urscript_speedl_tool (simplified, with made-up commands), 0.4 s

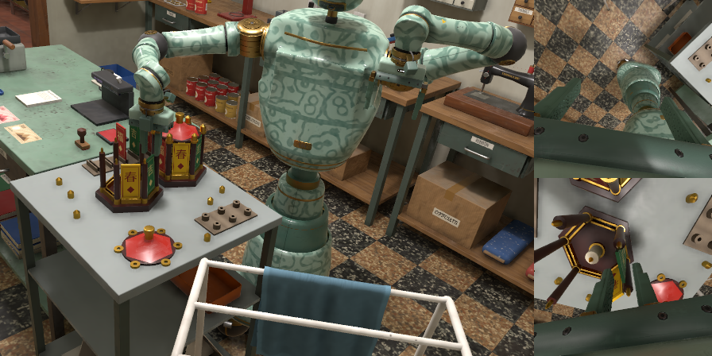R -237 678 1268, 0 100 0, 98 0 -21, 27. L 378 444 1201, 0 100 -1, -95 0 30, 110. Base. Camera 852, 7 50 87, 99 -13 0

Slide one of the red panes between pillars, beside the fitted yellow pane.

right: speedl(in_tool([0.103, -0.100, -0.051, 0.01, 0.01, -0.61]), a=5)
right: rq_move(193)
left: speedl(in_tool([0.000, 0.000, 0.000, 0.00, 0.00, 0.00]), a=5)
left: rq_move(0)
set_base([0.000, 0.000, 0.000])
